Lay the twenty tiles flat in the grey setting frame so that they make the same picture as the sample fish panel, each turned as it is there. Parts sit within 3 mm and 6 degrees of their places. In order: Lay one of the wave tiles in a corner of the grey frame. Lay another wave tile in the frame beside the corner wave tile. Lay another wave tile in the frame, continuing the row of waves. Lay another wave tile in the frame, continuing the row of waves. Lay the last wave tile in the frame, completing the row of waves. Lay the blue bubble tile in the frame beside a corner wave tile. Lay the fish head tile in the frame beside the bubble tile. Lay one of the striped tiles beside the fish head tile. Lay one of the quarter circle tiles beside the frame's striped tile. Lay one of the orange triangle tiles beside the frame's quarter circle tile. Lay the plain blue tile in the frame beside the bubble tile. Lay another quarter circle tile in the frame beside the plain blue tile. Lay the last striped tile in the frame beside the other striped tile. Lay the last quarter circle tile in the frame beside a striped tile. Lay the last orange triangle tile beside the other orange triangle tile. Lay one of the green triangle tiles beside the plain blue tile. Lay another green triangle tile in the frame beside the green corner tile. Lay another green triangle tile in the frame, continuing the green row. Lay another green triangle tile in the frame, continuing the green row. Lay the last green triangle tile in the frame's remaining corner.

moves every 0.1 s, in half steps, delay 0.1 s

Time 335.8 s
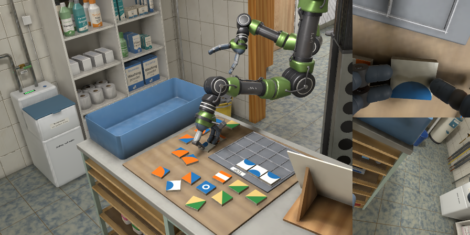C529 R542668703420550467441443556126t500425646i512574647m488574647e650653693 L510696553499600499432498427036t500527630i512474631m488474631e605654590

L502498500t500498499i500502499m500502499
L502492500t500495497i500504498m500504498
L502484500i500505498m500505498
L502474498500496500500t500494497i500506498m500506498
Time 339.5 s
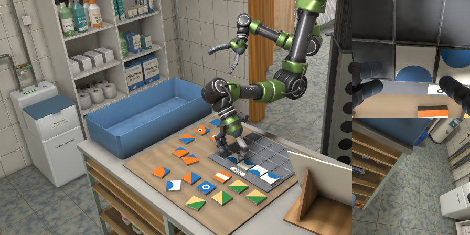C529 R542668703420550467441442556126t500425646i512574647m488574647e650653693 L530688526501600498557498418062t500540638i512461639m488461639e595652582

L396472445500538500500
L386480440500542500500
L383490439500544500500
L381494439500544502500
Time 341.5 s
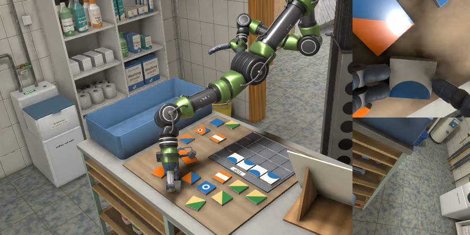C529 R542668703420550467441443556126t500425646i512574647m488574647e651653693 L478696499500600498495498400040t500529630i512472631m488472631e553622558

Lt500498499i500502499m500502499
L504496502t500497498i500502498m500502498
L504492500t500496498
L504482500t500494498i500504499m500504499
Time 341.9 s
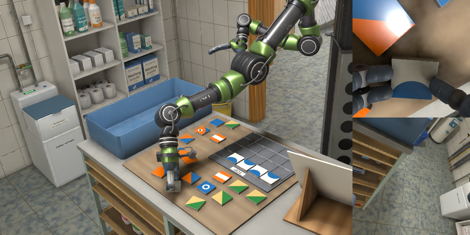C529 R542668703420550467441443556126t500425646i512574647m488574647e651653693 L478696499500600498495498400036t500527629i512474630m488474630e553622558

L504472500500498500500i500505499m500505499
L500460502500484502500t500493498
L498454502500468502500t500493497i500506498m500506498
L492456499497440506500
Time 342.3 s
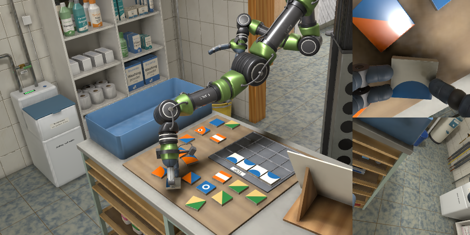C529 R542668703420550467441442556126t500425646i512574647m488574647e650653693 L478691499500600498500498400036t500527630i512474631m488474631e554623559

L490464499497418510500
L486472498494398519500
L488480499492390529500
L496488503494384534500
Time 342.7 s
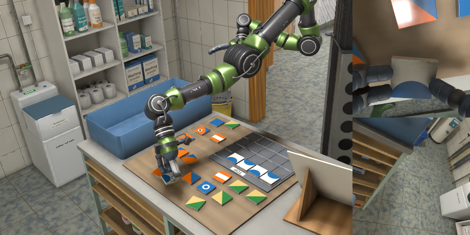C529 R542668703420550467441443556126t500425646i512574647m488574647e650653693 L475686498493600495548499412036t500527630i512474631m488474631e547614556

L505492509500382534500
L516494516509380529500
L524496521517382528500
L525496523518390532500
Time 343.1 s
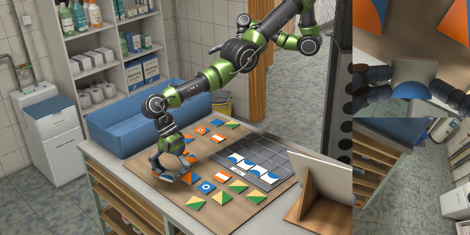C529 R542668703420550467441442556126t500425646i512574647m488574647e651653693 L475685499481597485593513465036t500527630i512474631m488474631e544608554

L525496523515402538500
L527494525515406546500
L533492530518402553500
L546492538526396554500t500492496
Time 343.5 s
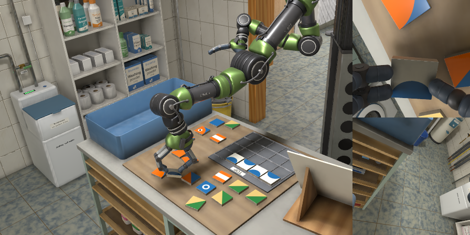C529 R542668703420551467441443556126t500425646i512574647m488574647e651653693 L479685503469593479590536526036t500527630i512474631m488474631e553620555

L557494545534394551500
L572496555543394542500
L583500563553394531500
L596502572558394517500
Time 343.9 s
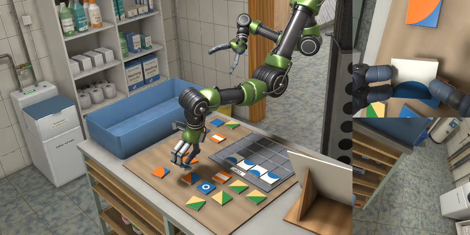C529 R542668703420550467441443556126t500425646i512574647m488574647e650653693 L489684511459587473543544579036t500527629i512474631m488474631e571637561

L605504577562394504500
L613508582560396491500
L619510583557400479500
L611516578550410470500
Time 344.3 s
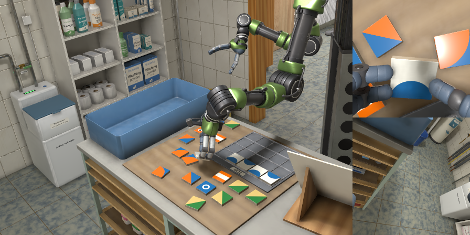C529 R542668703420550467441442556126t500425646i512574647m488574647e650653693 L507685524473595483483513598036t500527629i512474631m488474631e588648570

L596524568541426465500
L572528551530446469500
L550526534519464478500
L530518520509478489500
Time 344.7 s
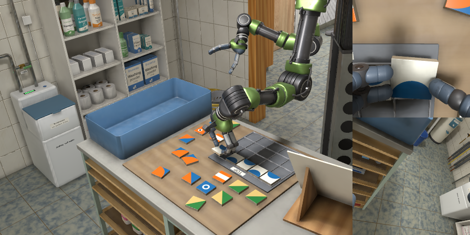C529 R542668703420550467441443556126t500425646i512574647m488574647e650653693 L523689536495600499445498583036t500527629i512474631m488474631e598652577

L515510510
hold
hold
hold
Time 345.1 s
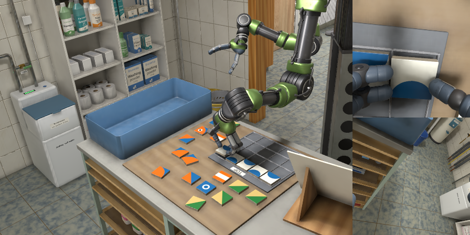C529 R542668703420550467441443556126t500425646i512574647m488574647e650653693 L526691537498600501439498579036t500527629i512474631m488474631e601653579

L500504500500502500500
L500512500500504500500
L500516500
L502516500
hold
